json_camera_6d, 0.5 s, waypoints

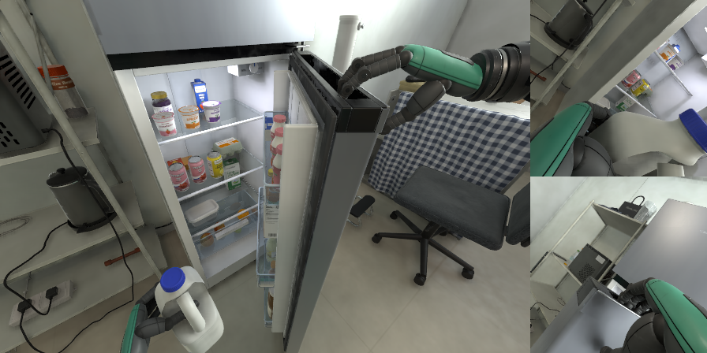R 141 -97 312, -67 45 59, -69 -67 -27, 56, tips 15 11 124, 21 82 125, 4 82 125, -13 82 122, -27 85 109. L -185 259 460, 70 -29 66, 72 31 -62, 63, tips 14 -4 124, 20 -81 125, 3 -84 126, -13 -87 122, -28 -91 109. Base. Head 0 24. Camera 613, 0 -79 -61
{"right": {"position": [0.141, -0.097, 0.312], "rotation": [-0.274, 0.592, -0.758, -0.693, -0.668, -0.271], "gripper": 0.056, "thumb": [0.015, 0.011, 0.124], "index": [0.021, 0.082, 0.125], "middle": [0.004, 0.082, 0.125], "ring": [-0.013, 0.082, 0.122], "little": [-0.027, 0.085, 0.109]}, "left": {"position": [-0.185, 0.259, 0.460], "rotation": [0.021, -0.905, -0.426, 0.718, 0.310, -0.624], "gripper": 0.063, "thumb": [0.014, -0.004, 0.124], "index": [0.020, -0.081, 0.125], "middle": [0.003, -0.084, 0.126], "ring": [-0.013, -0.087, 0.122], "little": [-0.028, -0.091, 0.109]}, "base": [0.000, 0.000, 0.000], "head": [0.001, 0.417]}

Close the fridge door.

{"right": {"position": [0.038, -0.099, 0.323], "rotation": [-0.358, 0.577, -0.734, -0.543, -0.768, -0.339], "gripper": 0.057, "thumb": [0.015, 0.012, 0.124], "index": [0.021, 0.084, 0.125], "middle": [0.004, 0.083, 0.125], "ring": [-0.013, 0.082, 0.122], "little": [-0.027, 0.085, 0.109]}, "left": {"position": [-0.185, 0.258, 0.458], "rotation": [0.014, -0.908, -0.419, 0.717, 0.302, -0.629], "gripper": 0.049, "thumb": [0.023, -0.043, 0.118], "index": [0.020, -0.061, 0.122], "middle": [0.005, -0.070, 0.123], "ring": [-0.013, -0.082, 0.122], "little": [-0.028, -0.090, 0.109]}, "base": [0.000, 0.000, 0.000], "head": [0.000, 0.417]}
